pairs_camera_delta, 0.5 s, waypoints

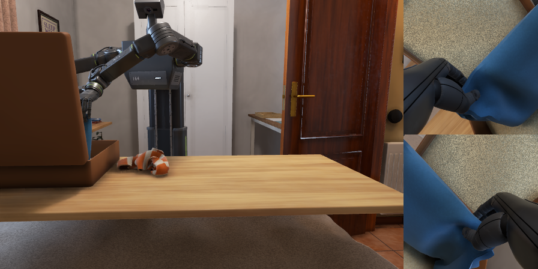R -612 -51 972, 4 100 -5, 20 -6 -98, 2, tips 15 39 101, 14 55 105, 3 52 105, -11 49 103, -24 49 92. L -430 -52 980, -3 100 -6, 14 6 99, 0, tips 18 -42 100, 13 -55 105, 3 -50 105, -10 -47 103, -23 -48 92. Base. Camera 1090, 0 -99 -15

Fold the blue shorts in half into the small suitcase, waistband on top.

R: position x=+1 y=+1 z=+1 rotation rx=+0.2 ry=+0.1 rz=-0.1 grip=-2 thumb thumb_x=+3 thumb_y=+25 thumb_z=-16 index index_x=+2 index_y=-23 index_z=-9 middle middle_x=+0 middle_y=-10 middle_z=-4 ring ring_x=+1 ring_y=-2 ring_z=-1 little little_x=+0 little_y=+1 little_z=+0 | L: position x=+1 y=+1 z=+2 rotation rx=-0.2 ry=-0.1 rz=-0.1 thumb thumb_x=+1 thumb_y=-24 thumb_z=-16 index index_x=+4 index_y=+24 index_z=-10 middle middle_x=+2 middle_y=+9 middle_z=-4 ring ring_x=+0 ring_y=+0 ring_z=+0 | base forward=+0 left=+0 turn_left=+0.0
